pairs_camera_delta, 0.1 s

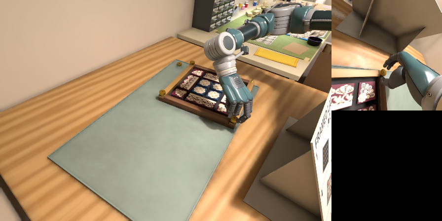R 227 12 688, -1 78 63, 54 54 -65, 32, tips 15 23 124, 24 70 126, 7 71 126, -10 40 64, -21 39 57. Base. Camera 522, 3 -75 -66

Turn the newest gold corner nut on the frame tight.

position x=+0 y=+0 z=+0 rotation rx=+1.4 ry=-21.6 rz=-19.3 grip=+1 thumb thumb_x=+0 thumb_y=+0 thumb_z=+0 index index_x=+0 index_y=+0 index_z=+0 middle middle_x=+0 middle_y=+0 middle_z=+0 ring ring_x=+0 ring_y=+0 ring_z=+1 little little_x=+0 little_y=+0 little_z=+1 | base forward=+0 left=+0 turn_left=+0.0
